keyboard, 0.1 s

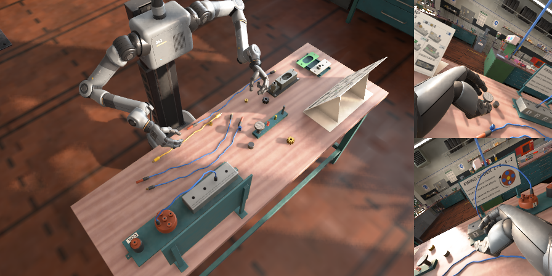R -168 1218 810, 87 46 19, 21 1 -98, 27, tips 17 25 123, 26 69 124, 6 69 125, -13 40 66. L 223 1223 1106, -42 46 -78, -88 -1 47, 27, tips 17 -25 124, 25 -68 124, 6 -69 124, -13 -41 66. Base. Camera 2282, -2 83 55, 100 3 0

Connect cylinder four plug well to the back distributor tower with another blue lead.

L> x1 B -22 0 0.9
